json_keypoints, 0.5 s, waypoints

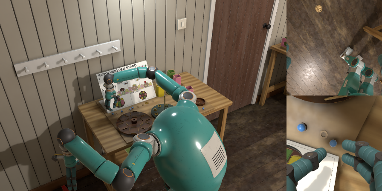R 619 -96 863, -1 1 -100, 2 100 1, 22, tips 0 -20 145, 12 19 147, -12 19 147. L 262 548 1009, 0 0 -100, 61 -79 0, 126, tips 0 75 145, 12 -74 147, -12 -74 147. Base. Camera -521 1034 1998, 50 -67 -55, -81 -59 -3
{"right": {"points": [620.7, -96.9, 982.6, 619.0, -117.2, 862.5, 619.8, -75.2, 862.8], "thumb": [0.0, -20.2, 145.4], "index": [11.5, 19.2, 146.5], "middle": [-11.5, 18.6, 147.0]}, "left": {"points": [261.5, 548.1, 1129.0, 306.5, 490.2, 1009.1, 217.5, 606.1, 1008.8], "thumb": [0.0, 75.1, 145.4], "index": [11.5, -74.0, 146.6], "middle": [-11.5, -74.0, 146.6]}, "base": [0.0, 0.0, 0.000]}

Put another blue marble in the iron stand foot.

{"right": {"points": [626.9, -96.4, 964.6, 626.1, -116.0, 844.4, 627.0, -74.1, 844.9], "thumb": [0.0, -20.3, 145.3], "index": [11.5, 19.3, 146.5], "middle": [-11.5, 18.7, 146.9]}, "left": {"points": [261.1, 548.3, 1129.0, 306.1, 490.2, 1009.3, 217.1, 606.1, 1008.8]}}
